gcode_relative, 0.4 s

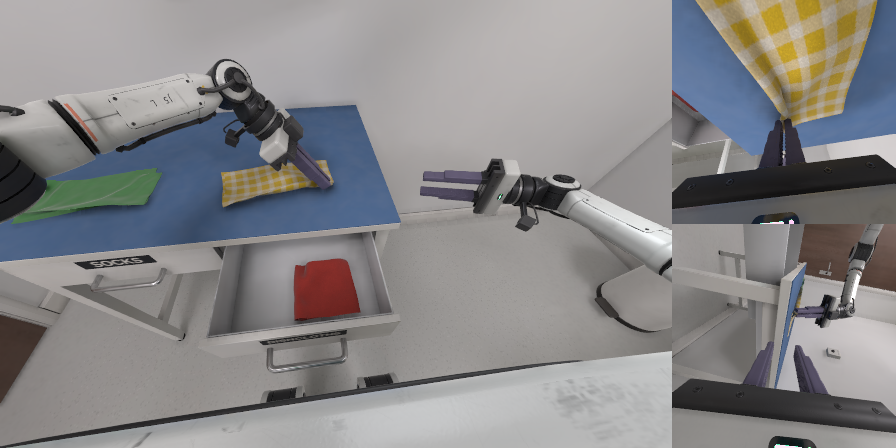R 536 -278 773, 37 92 -13, 0 14 99, 38. L 566 -30 782, -3 -57 -82, 100 -6 0, 5. Base. Head -7 52. Camera 145 -9 1147, 62 -8 -78, -12 -99 0

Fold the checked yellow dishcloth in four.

T2 G91 G1 X-8.7 Y-31.8 Z-0.1 A-0.6 B0.1 C-0.7 S4.9
